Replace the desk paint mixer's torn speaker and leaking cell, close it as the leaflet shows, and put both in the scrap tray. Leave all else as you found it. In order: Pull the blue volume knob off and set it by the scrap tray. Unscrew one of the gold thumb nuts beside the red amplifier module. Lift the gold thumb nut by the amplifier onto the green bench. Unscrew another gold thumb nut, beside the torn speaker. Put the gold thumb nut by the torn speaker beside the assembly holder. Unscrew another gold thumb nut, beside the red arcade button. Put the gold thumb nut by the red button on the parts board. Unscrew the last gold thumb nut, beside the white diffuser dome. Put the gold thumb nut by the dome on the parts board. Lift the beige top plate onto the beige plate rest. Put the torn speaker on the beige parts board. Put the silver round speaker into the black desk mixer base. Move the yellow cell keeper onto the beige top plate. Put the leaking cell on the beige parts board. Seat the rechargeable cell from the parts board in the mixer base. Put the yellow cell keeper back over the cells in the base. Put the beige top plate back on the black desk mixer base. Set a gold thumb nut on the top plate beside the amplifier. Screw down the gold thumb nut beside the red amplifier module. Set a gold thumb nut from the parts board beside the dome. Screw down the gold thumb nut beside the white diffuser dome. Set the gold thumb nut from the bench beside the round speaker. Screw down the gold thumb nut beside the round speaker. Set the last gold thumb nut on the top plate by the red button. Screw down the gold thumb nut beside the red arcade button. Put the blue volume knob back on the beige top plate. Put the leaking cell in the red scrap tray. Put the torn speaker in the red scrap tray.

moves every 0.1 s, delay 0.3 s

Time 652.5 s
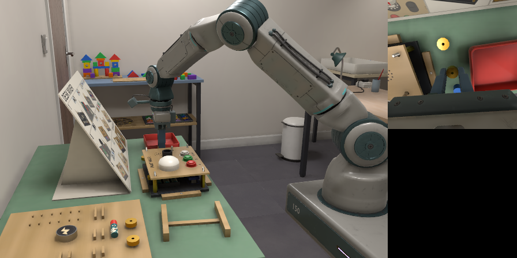C517 R476599521500600499473501596023e530501464

R522483485500445499500
R522484484501445499500
R523485484500445500500e530481497
R523487484500446500500
R522490485500449500500
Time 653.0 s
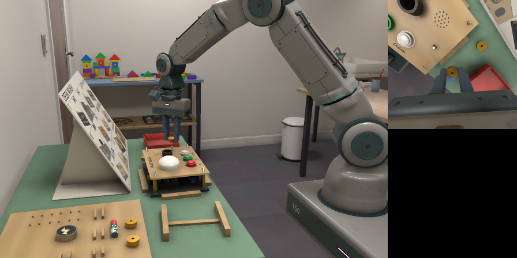C517 R485589514500600499405500532023e546488466

R519494487500455499500
R512498492500472499500
R505500497500489500500
hold
hold
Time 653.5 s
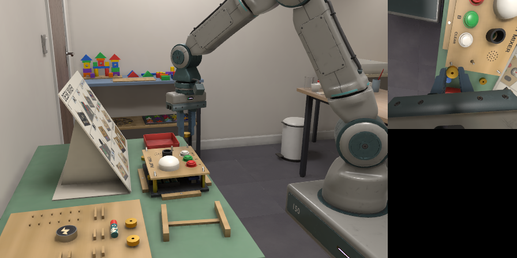C517 R497583507500600500418500443023e560479465

R499500500
R498501501
R498503501
R498504502
R498505502
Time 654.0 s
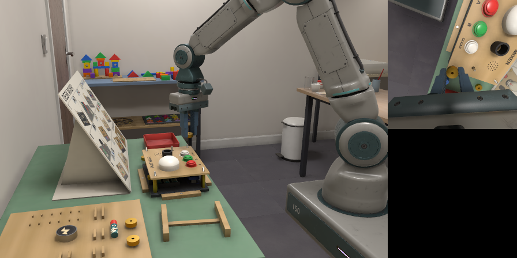C517 R498583506500600500423500436023e562479465

R498504502
R499504501
R499504501
R499505501
R499505500
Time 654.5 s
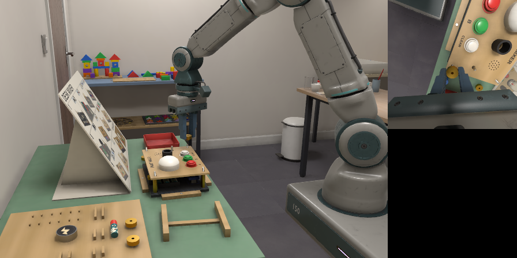C517 R497585507500600500423500436023e560480466

R500505500
R501504500
R500503500
R500503500
R500503500
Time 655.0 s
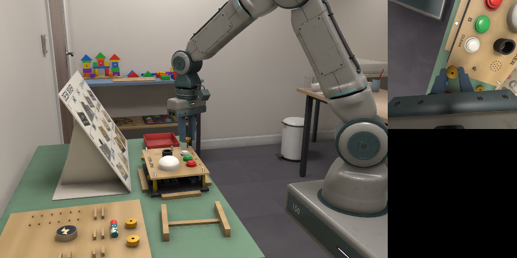C517 R497588507500600500423500436023e558481466

R500503500
R500504500
R500505500
R500504500
R500502500
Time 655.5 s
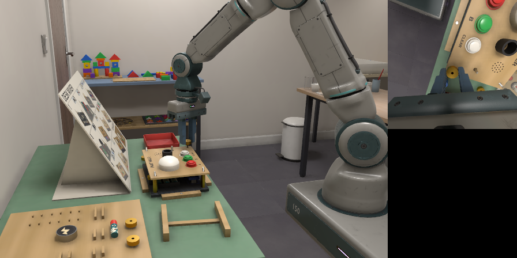C517 R497589507500600500423500436023e558481467

hold
hold
R500501500500524500500
R500500500500549500500
R500500500499561500500e491502487
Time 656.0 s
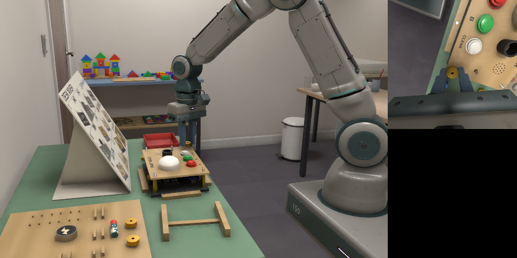C517 R497591507500600500423500436023e557481467

R500500500499562500500
R500500500500562500500
R500500500500563500500
R500500500500562500500
R500500500500562500500
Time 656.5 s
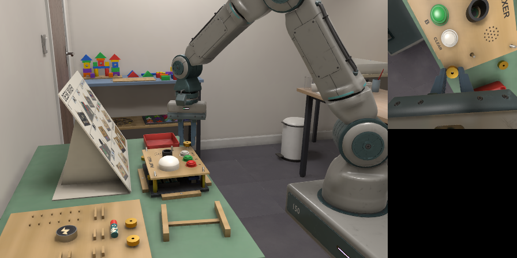C517 R497591507501600499402501519023e554482463

R500500500500562500500e489505484
R499500500500562500500
R499500500500562500500
R500500500500562500500
R500500500500562500500e487509482
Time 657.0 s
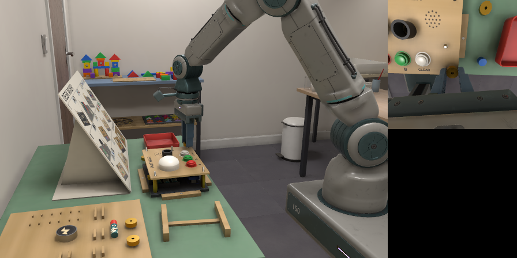C517 R497591507500600499474501597023e550484456

R500500500500562500500
R500500500500562500500
R500500500500562500500
R500500500500562500500e483515480
R501500500500562500500
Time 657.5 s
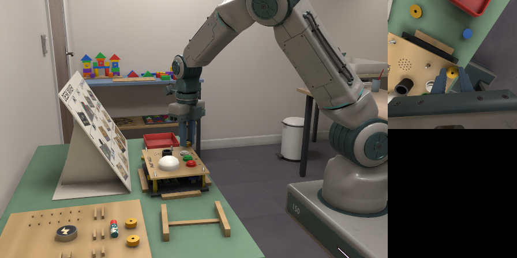C517 R497591507500600500575500566023e544488447

R500500500500562500500
R500500500500562500500e483520481
R500500500500562500500
R500500500500562500500
R501500500500562500500e483523484
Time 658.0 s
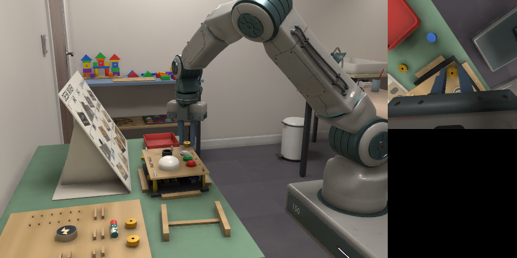C517 R497591507501600500592499462023e536495437

R501500500500562500500
R500500500500562500500
R500500499500562500500e485525488
R500500499500562499500
R500500499500558499500
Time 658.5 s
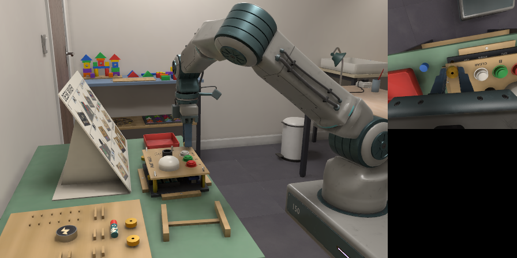C517 R497591507500600499517499401023e527507429

R500500499500538500500
hold
hold
hold
R500500499500475500510e504493502
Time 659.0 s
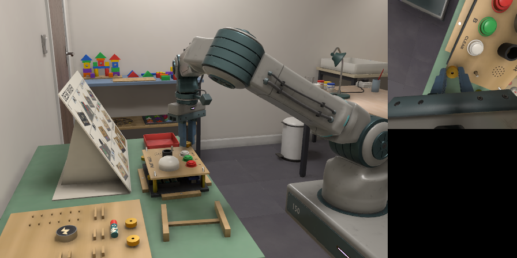C517 R497591507500600500426500433023e521517424

R500500499500450500508
R500500500500438500500
R501500501500437500500e513476511
R501500501500437500500
R500500500500438500500
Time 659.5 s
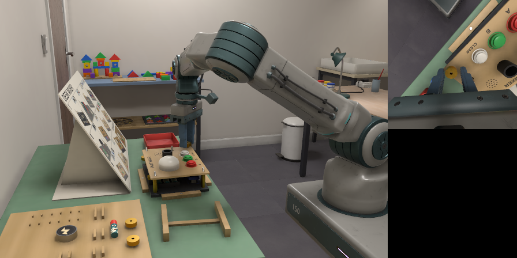C517 R497591507500600500462500407031e523514425

R500499501500438500500
R500499500500437500500e516479515
R500500500500437500500
R500500500501438500500
R500499501501438500500
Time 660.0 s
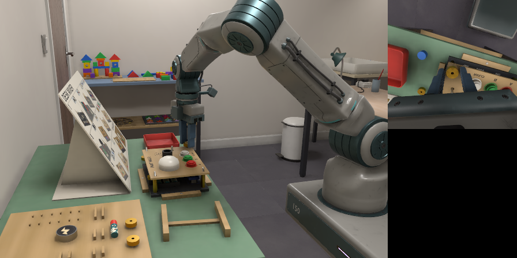C517 R497591507500600499558499419031e530501432

R500499500500438500500e516484518
R500500500500438500500
R500500500500438500500
R501500500500437500500
R500500501500437500500e512490517
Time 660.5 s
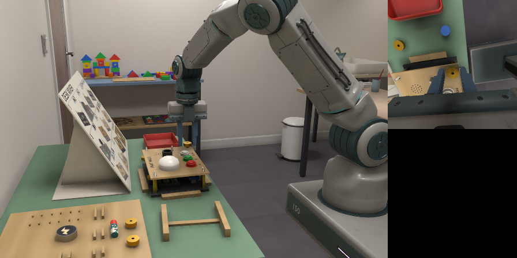C517 R497591507500600500596500528031e539492441

R500500500500438500500
R500500500500438499500
R500500500501438500500
R500500500500438500500
R501499500500437500500
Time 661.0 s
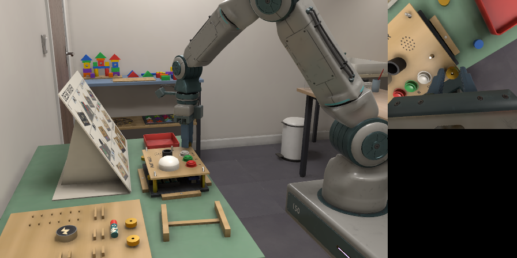C517 R497591507500600499516501599031e546486451

R500499501500437500500e508497512
R500500500500438500500
R500501499500446500469
R500500500500487500500
R500499500500533500500
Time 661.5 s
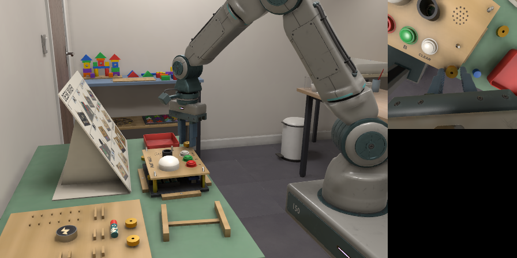C517 R497591507500600499418501557031e552483459

R500500500500558500500
R500500500500563500500
R500500500500563500500e489505483
R500500500500563500500
R500500500500563500500
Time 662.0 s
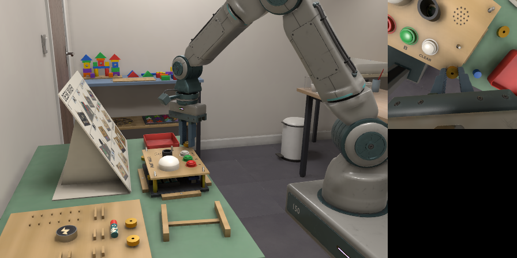C517 R497591507500600499432501574023e552483459

R500500500500563500500
R500500500500562500500e486509482
R500500501500562500500
R500500501500562500500
R500500501500563500500
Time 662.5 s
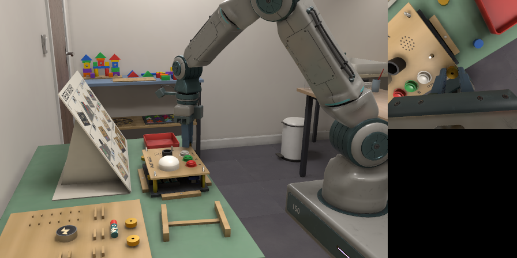C517 R497591507500600499538500593023e546486451

R500500500500563500500e483515480
R500500500500562500500
R500500500500562500500
R500500500500562500500e483520480
R500500500500563500500
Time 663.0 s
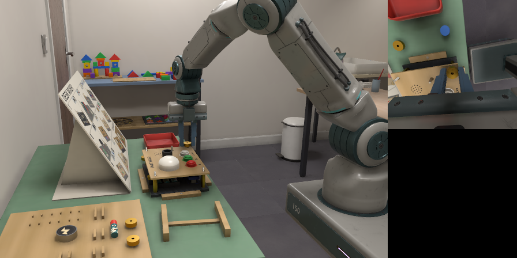C517 R497591507500600499600500506023e539492442

R500499500500563499500
R500499500500562499500e483524484
R501500500500562500500
R501500500500563500500
R500499500500563500500e485525488
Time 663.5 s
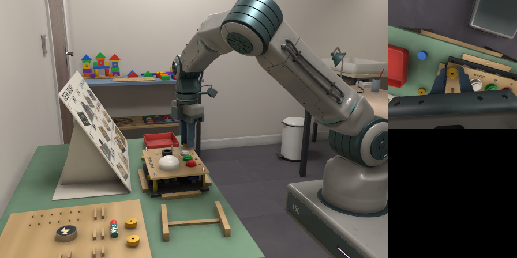C517 R497591507500600499549499413023e530502432

R500500500500562499500
R500500500500558499500
R500499499500538500500
hold
hold
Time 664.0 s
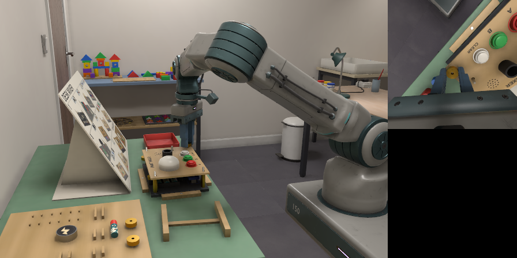C517 R497591507501600499443500418023e522514426

hold
R500500500500475500510e503493502
R500500500500450500508
R500500500500438500500
R501499500500437500500e514476510
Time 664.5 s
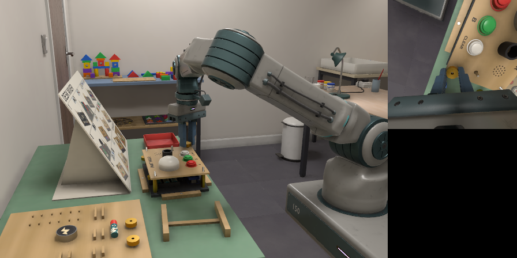C517 R497591507500600499427500431023e521518424

R501499500500437500500
R500500500500437500500
R500500501500438500500
R500500501500438500500e516479514
R500499500500437500500
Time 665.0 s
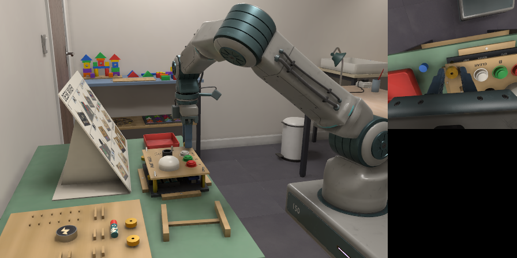C517 R497591507501600499529499404031e527507429

R500500500500437500500
R500499500500438500500e517482517
R500500500500438500500
R500500500500438500500
R500500501500438500500e515486518
